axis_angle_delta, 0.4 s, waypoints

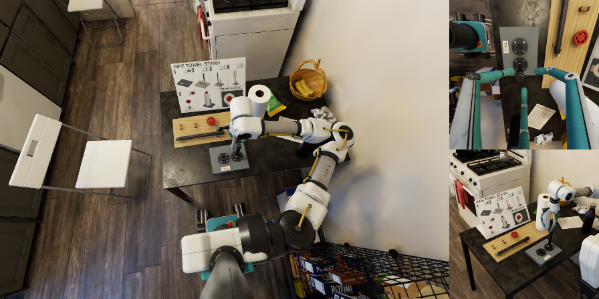R 459 -128 216, 4 0 -100, 87 -49 3, 52, tips 0 -33 199, 28 16 199, -28 16 199. Camera 88 -17 1075, 37 -5 -93, -15 -99 0

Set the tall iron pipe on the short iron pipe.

position: 2.3 3.5 1.9; rotation: -0.06 -0.09 0.99 35.0; thumb: 0.0 0.0 0.0; index: 0.0 0.0 0.0; middle: 0.0 0.0 0.0
